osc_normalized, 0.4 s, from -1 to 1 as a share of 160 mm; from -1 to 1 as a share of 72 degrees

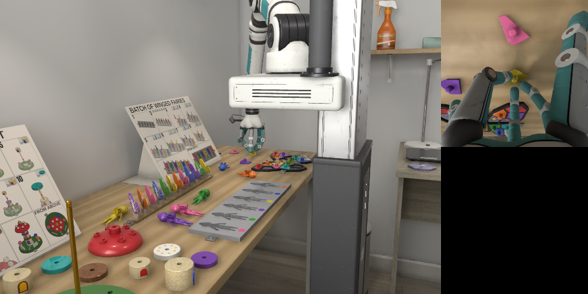R 354 -465 32, 0 0 -100, -83 -56 0, 21, tips 0 -18 146, 110 -35 132, 11 15 147, -11 15 146, -112 -36 129. Base. Camera -257 1154 407, 42 -88 -21, -91 -42 -2

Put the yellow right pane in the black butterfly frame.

[-0.003, 0.000, -0.064, 0.001, -0.003, -0.003, 0.88, 0.000, 0.037, 0.001, -0.009, 0.000, 0.003, -0.027, -0.034, -0.002, 0.024, -0.037, 0.000, 0.000, 0.000, 0.000, 0.000, 0.000, 0.000]
